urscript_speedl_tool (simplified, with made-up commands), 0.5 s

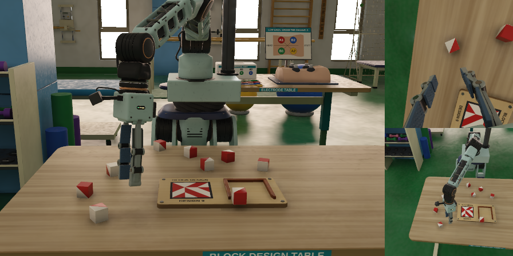R -138 341 878, -5 99 -16, -49 12 86, 56. Base. Camera 446, 0 26 97, 100 -1 0

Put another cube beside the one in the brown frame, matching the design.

speedl(in_tool([0.103, 0.039, 0.048, -0.14, 0.38, -0.29]), a=5)
rq_move(151)
set_base([0.000, 0.000, 0.000])
